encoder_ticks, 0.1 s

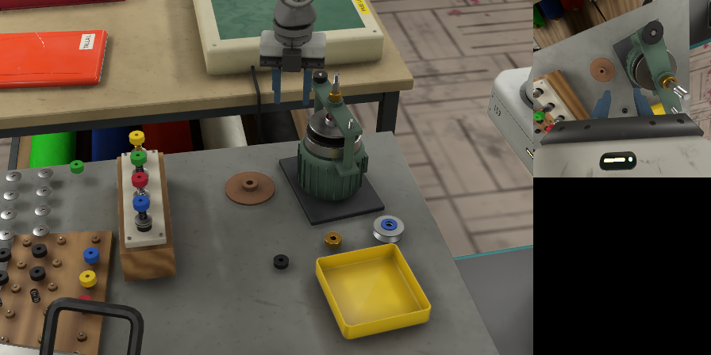R joints -3 30 91 1 59 109, 631 30 223, 1 1 -100, -96 28 0, 40. Torso joints 488. Base. Camera 920 1184 1020, -16 -75 -64, -98 21 0
2016,2392,3082,2055,2714,3285,40,488,0,0,2048

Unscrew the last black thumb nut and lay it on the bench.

2061,2332,3150,2053,2710,3542,40,488,0,0,2048
